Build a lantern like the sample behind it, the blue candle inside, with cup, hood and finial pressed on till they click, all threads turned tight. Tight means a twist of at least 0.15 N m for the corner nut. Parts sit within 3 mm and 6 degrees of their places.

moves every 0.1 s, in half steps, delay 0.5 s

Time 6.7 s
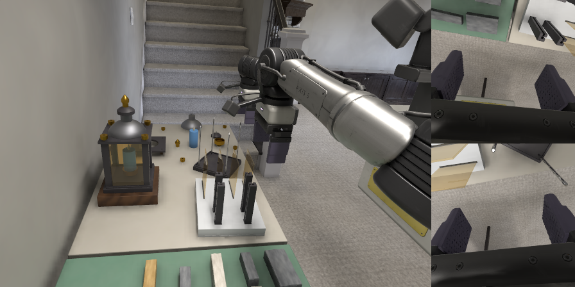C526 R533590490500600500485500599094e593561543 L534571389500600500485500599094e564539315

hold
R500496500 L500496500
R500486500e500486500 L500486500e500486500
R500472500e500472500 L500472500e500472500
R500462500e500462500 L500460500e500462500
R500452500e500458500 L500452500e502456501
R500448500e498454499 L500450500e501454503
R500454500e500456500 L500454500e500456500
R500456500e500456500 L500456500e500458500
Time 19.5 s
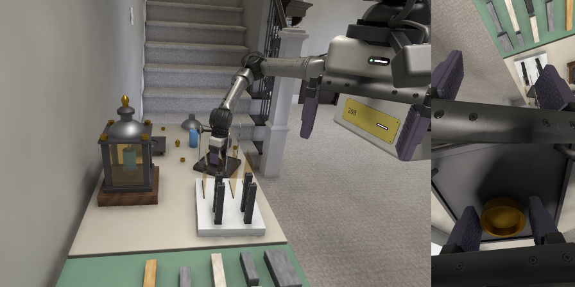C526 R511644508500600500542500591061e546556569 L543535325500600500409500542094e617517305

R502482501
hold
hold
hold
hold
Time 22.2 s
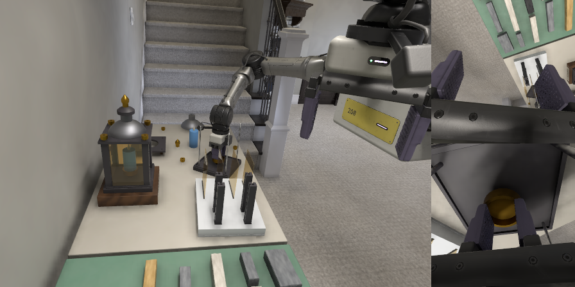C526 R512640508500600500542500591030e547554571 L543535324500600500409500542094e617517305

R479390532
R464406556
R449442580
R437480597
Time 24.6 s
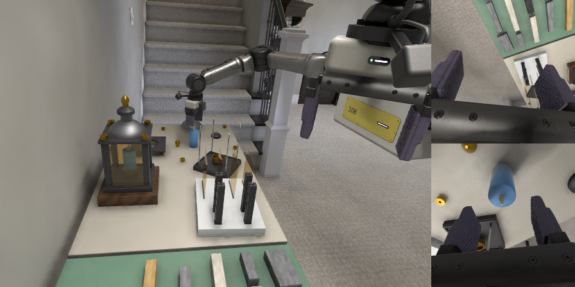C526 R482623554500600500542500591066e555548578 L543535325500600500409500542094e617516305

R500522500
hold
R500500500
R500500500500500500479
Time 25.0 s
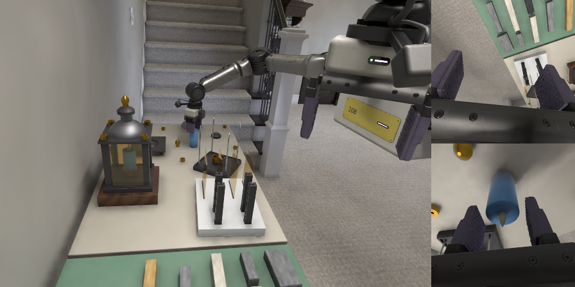C526 R482634553500600500542500591054e552552575 L543535325500600500409500542094e617516305

hold
hold
hold
hold
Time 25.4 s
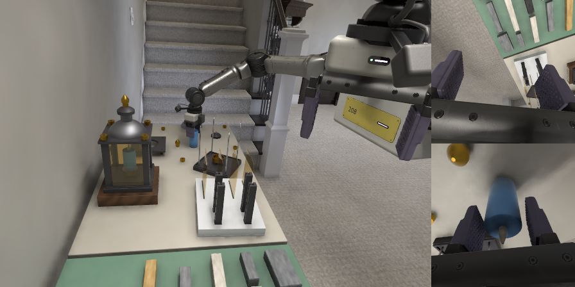C526 R482637553500600500542500591054e551553574 L543535325500600500409500542094e617516305

hold
hold
hold
R500470500
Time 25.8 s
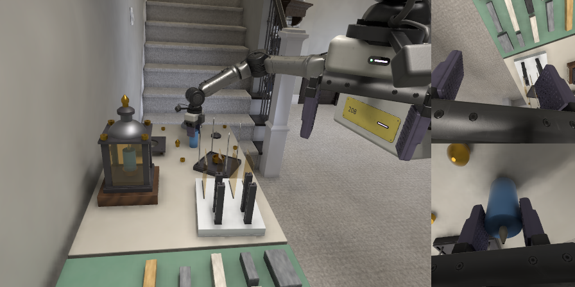C526 R482637553500600500542500591041e551553574 L543535325500600500409500542094e617516305

R500436500
R497404501
R498384499e522460520
R502374496e522458519
R506372492
R516378474
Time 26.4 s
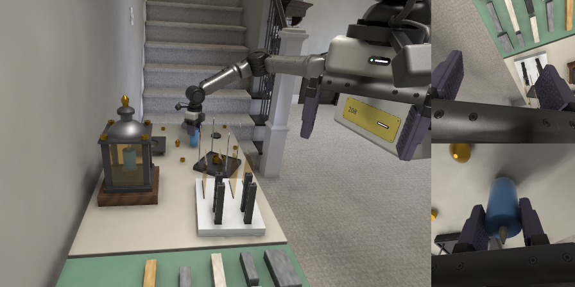C526 R482631553500600500542500591041e553551576 L543535324500600500409500542094e617516305

R530390452
R545412428500502500500
R558436410
R565458398
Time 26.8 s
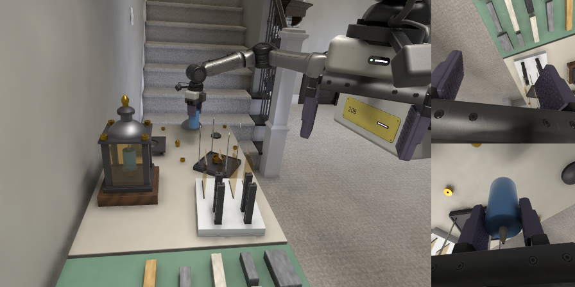C526 R483604553500600500542500591041e558543580 L543535325500600500409500542094e617516305

R568474392e489484491
R568496390
R566518396
R555560415
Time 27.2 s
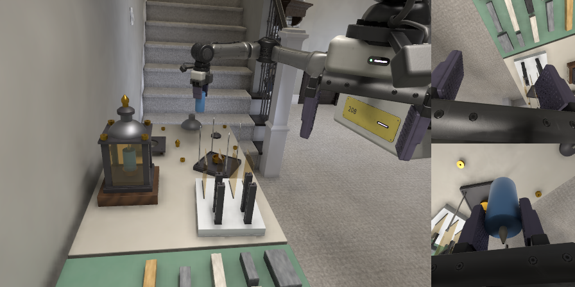C526 R491585539499600500542500591041e561540582 L543535325500600500409500542094e617516305

R538596438
R522614466
R508612486e483528490
R501590498e489520491
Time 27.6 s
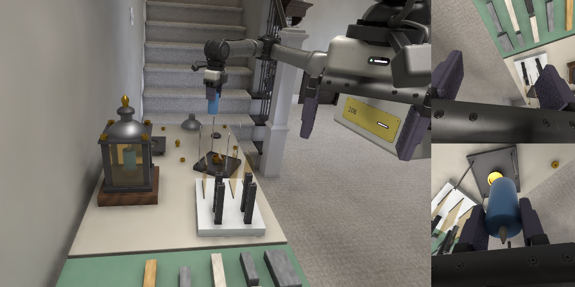C526 R506583516499600501543500591041e557538580 L543535325500600500409500542094e617516305

R500562500e491514491
R500532500
hold
hold
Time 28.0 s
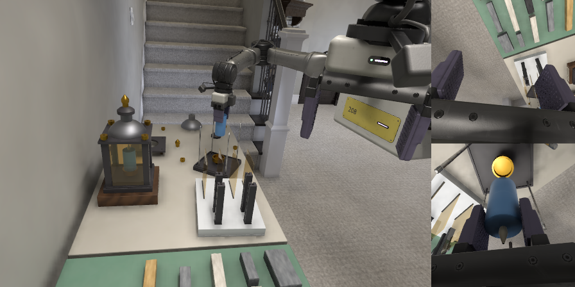C526 R511605508500600500543500591041e553543576 L543535325500600500409500542094e617516305

hold
hold
R500522500
R500544500
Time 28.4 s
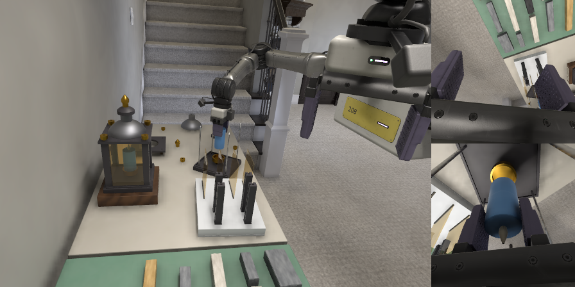C526 R511614508500600500542500591041e552545575 L543535325500600500409500542094e617516305

R503548499
R503536499
R500526500
R498518499
R500514500
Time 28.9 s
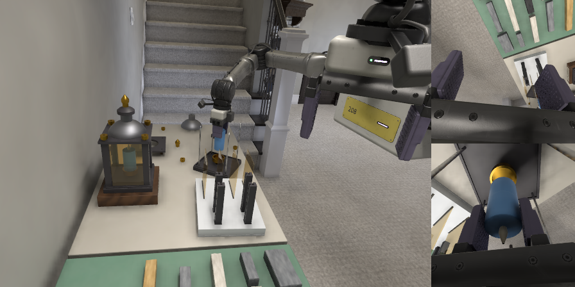C526 R511618508500600500543500590041e551547575 L543535325500600500409500542094e617516305

R500512500
R500512500
R500512500
R500508500
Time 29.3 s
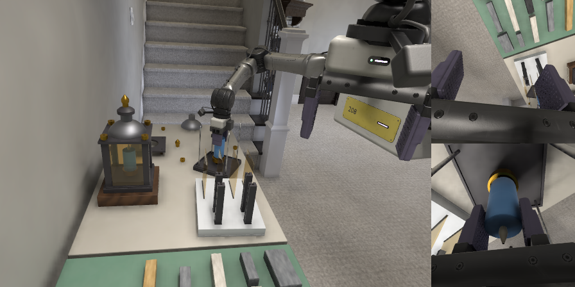C526 R511625508500600500543500591041e550549573 L543535325500600500409500542094e617516305

hold
hold
R500502500500500500515
hold
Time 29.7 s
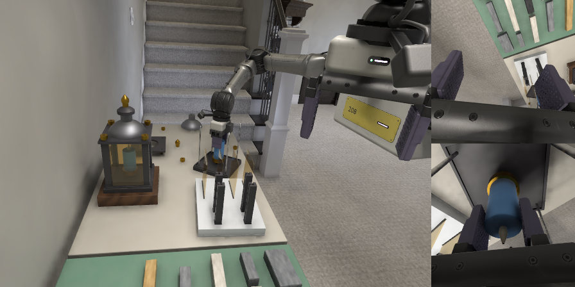C526 R511628508500600500542500591041e549550573 L543535325500600500409500542094e617516305

hold
hold
hold
hold
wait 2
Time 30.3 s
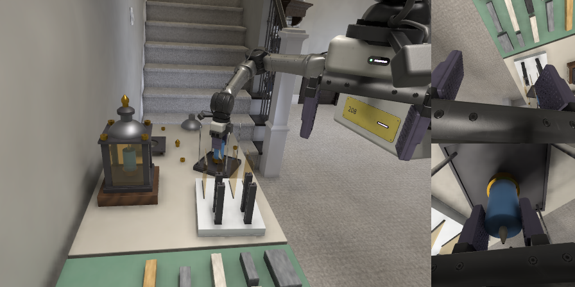C526 R511628508500600500542500591045e549550573 L543535325500600500409500542094e617516305

R500474500
R500446500
R500424500
R500412496500496500484e509466510
R498402475500480500500
R498404451500462500500
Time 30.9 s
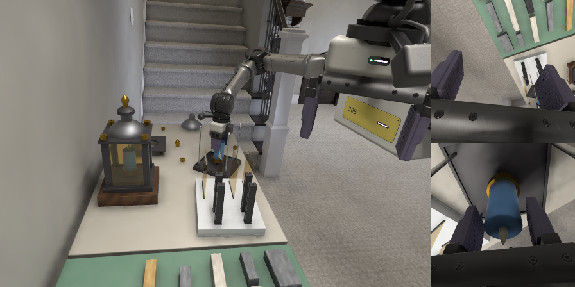C526 R511628508500600500542500591056e550550573 L543535325500600500409500542094e617516305

R498430420500440500500
R497464398500424500500
R496492386501416498500e427486417
R496510386501414498500e429490407
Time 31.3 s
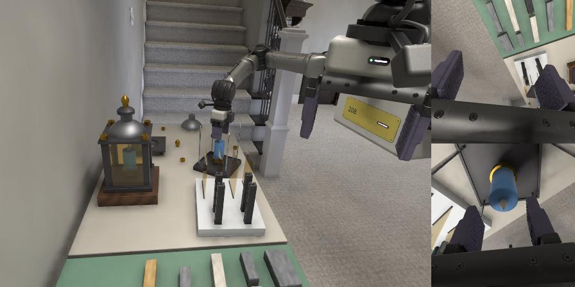C526 R511611507500600500540500592056e551543575 L543535325500600500409500542094e617516305

R496516386500412500500
R497518387500412500500
R497518387500414500500
R497518389498414499500
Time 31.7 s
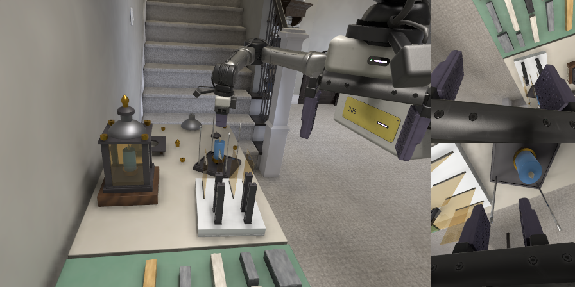C526 R511598489500600500493500600040e538539561 L543535325500600500409500542094e617517305

R497518389497414501500e465508397
R496518391499416502500e471508393
R496516400499424502500e480508406
R498514416500436500500e487512420
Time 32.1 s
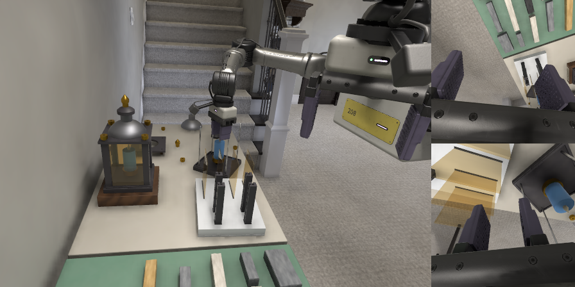C526 R510601464500600501434500575040e526540540 L543535325500600500409500542094e617517305

R498508445500454500500e494508445
R498504464500470500500e498502466
R498504484499486502500
hold
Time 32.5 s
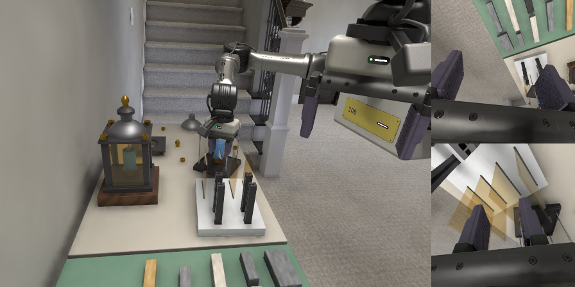C526 R509605440500600500402500521040e519542517 L543535325500600500409500542094e617516305

R500500500500500500500
hold
hold
R502516501500500500497
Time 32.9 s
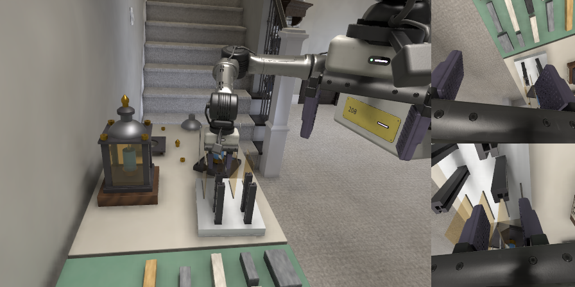C526 R509607429500600500400500491040e519544508 L543535325500600500409500542094e617516305

R501532503
R502544501
R502546501500500500494
R502542501
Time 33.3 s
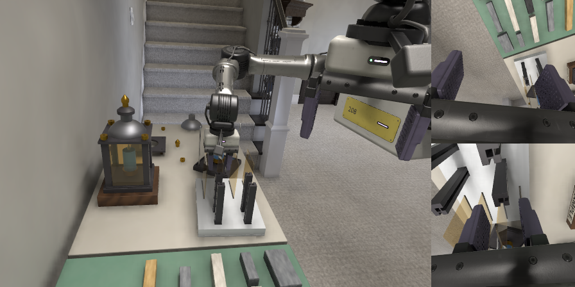C526 R509607429500600500400500490040e519544508 L543535325500600500409500542094e617516305

R500534500
R500518500
R500506500
hold
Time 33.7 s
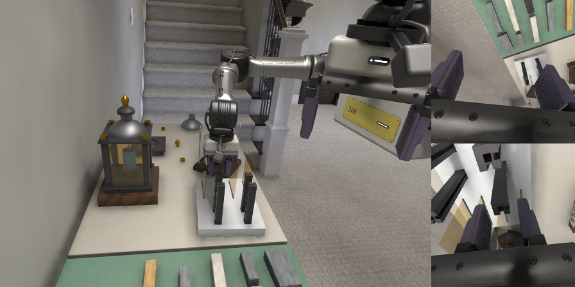C526 R509614429500600500401500490033e519549507 L543535325500600500409500542094e617516305

R500500500500500500479
hold
hold
hold
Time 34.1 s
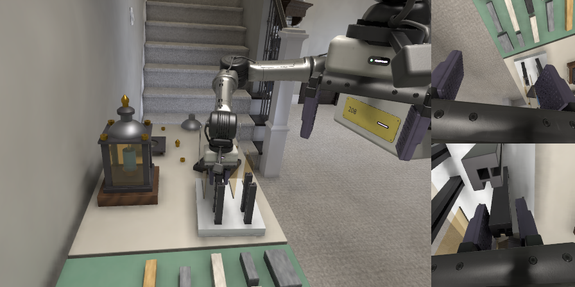C526 R509620429500600500401500490032e519551507 L543535325500600500409500542094e617516305

hold
hold
hold
hold
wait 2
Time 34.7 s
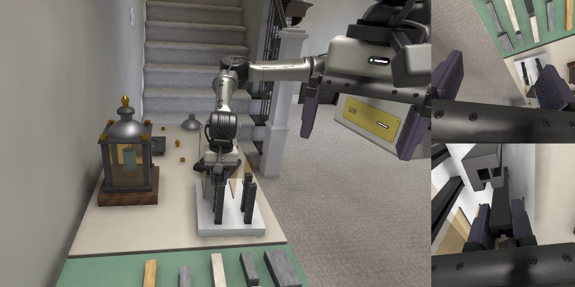C526 R509620429500600500401500490020e519551507 L543535325500600500409500542094e617516305

R500474500
R500446500e499466508
R498422499e499452508 Le500500500
R498408499e500448509 Le500502500
R501392503500502500500e501444512
R500378509e504434515
R506380527500508500500e509434535
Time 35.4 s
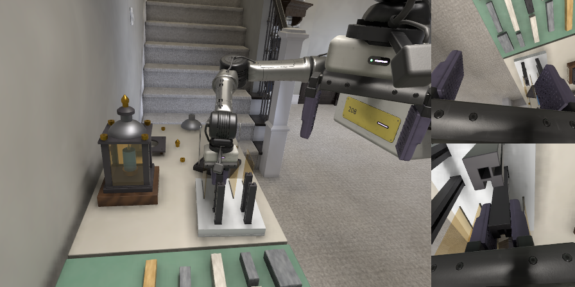C526 R510616429500600500401500490020e519548508 L543535325500600500409500542094e617516305

R512388551500514500500e514438552
R520410579501520498500e520452579
R523432600501526498500e527464597
R526454614500530500500e536478612
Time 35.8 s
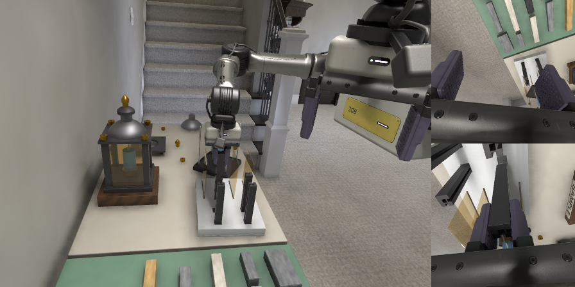C526 R510595429500600500400500491020e519536510 L543535325500600500409500542094e617516305

R530470620500532500500e544488618
R531478623501532498500
R530478625501532498500
R528480620501532498500
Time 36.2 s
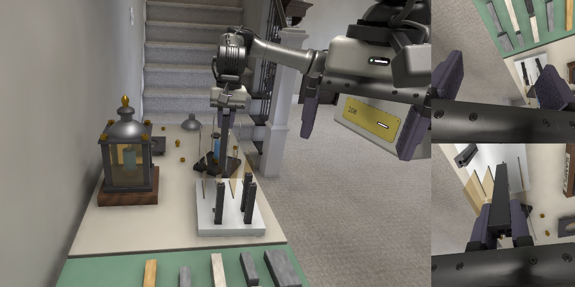C526 R513573442500600500400500502020e523525526 L543535325500600500409500542094e617516305

R526486610501530498500
R518510573500520500500
R509534535500510500500
R502530510
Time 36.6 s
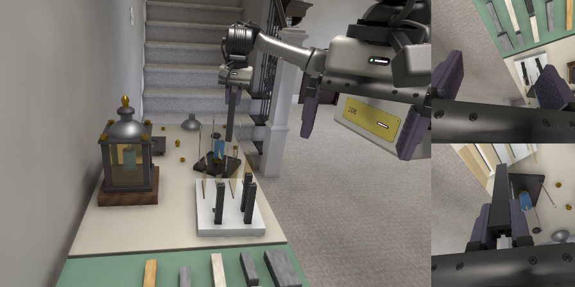C526 R519566468500600500403500525020e534524552 L543535325500600500409500542094e617516305

hold
hold
hold
R483508508e503500503
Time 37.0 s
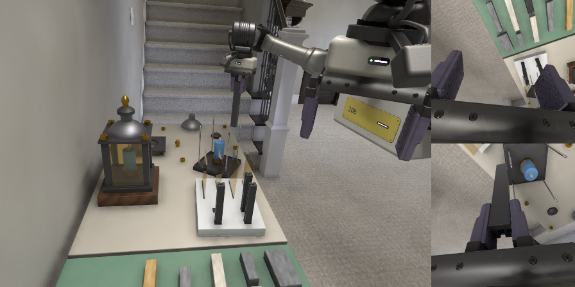C526 R523566487500600500409500542020e544528566 L543535325500600500409500542094e617516305

R472516514e505500504
R479520513e503508503
R493518506e501510503
R500516500
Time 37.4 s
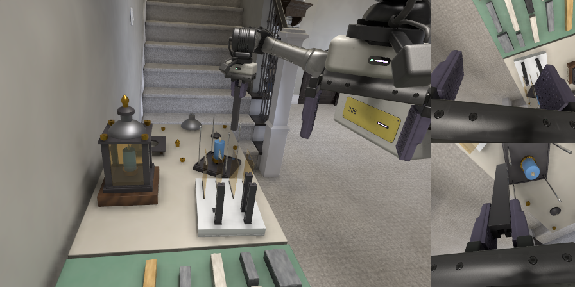C526 R524568488500600500410500543020e544529567 L543535325500600500409500542094e617516305

R501514498
R500514500
R500512500
R500508500
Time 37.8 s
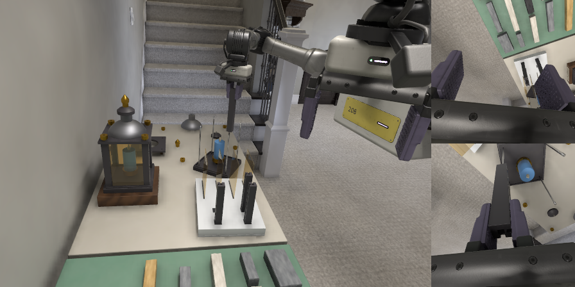C526 R520572490500600500410500543020e545530568 L543535325500600500409500542094e617516305

hold
hold
hold
R500516500
